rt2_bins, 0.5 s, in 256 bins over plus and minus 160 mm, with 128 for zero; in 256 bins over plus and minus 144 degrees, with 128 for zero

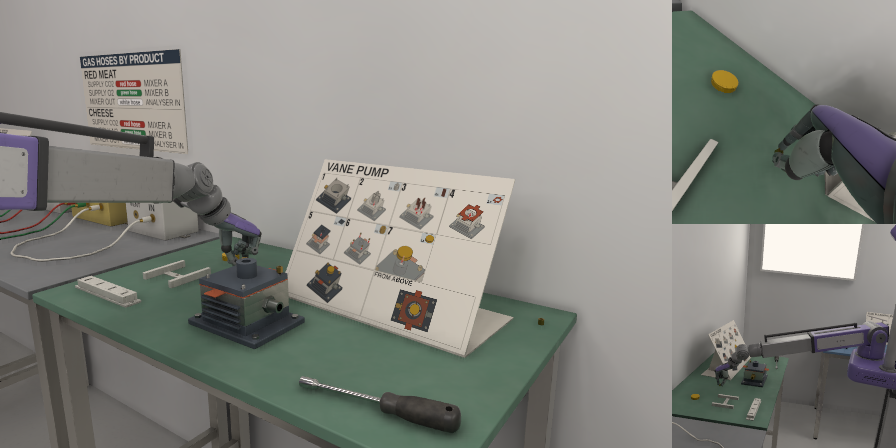R 807 313 856, 0 0 -100, 100 1 0, 0, tips 16 42 122, 16 62 122, 6 35 81, -8 28 65, -17 31 57. Base. Camera 190 -653 1235, 66 71 -25, 73 -69 -1

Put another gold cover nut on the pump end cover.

0 126 125 185 128 128 142 255 128 128 128 128 128 128 128 129 125 128 129 127 128 128 128 128 128 128
